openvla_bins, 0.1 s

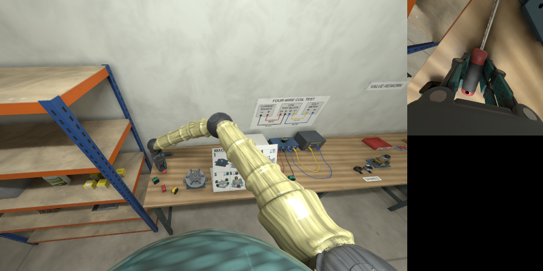R -314 234 1020, 0 75 66, 83 -37 42, 32. Base. Camera 878, 0 -75 -66

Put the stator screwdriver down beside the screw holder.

131 121 123 128 122 123 51 128 128 128
